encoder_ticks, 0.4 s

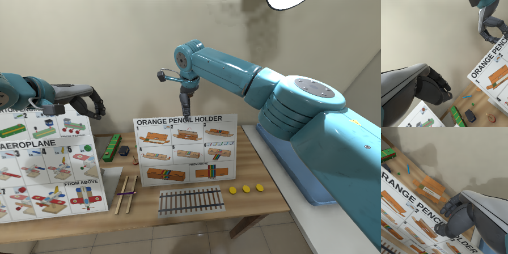R joints 105 -7 -84 44 81 -89 44, 572 41 264, -40 -5 -92, 91 11 -40, 29, tips 16 26 124, 21 68 125, 4 71 125. L joints 55 68 -18 132 60 -87 43, 478 314 332, 26 -2 -97, -97 5 -26, 2, tips 15 -38 124, 21 -56 126, 4 -56 125. Torso joints 286. Base. Head 3 41. Camera 161 4 569, 75 4 -66, 5 -100 0
3242,1964,1098,2549,2971,1031,2551,29,16,26,124,21,68,125,4,71,125,2668,2821,1843,3550,2727,1063,2540,2,15,-38,124,21,-56,126,4,-56,125,286,0,0,2048,2080,2517

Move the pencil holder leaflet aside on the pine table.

3226,1991,1088,2613,2968,1040,2590,35,15,22,124,21,72,126,4,72,126,2667,2821,1842,3551,2726,1063,2540,3,15,-38,124,21,-55,125,3,-56,125,286,0,0,2048,2080,2517
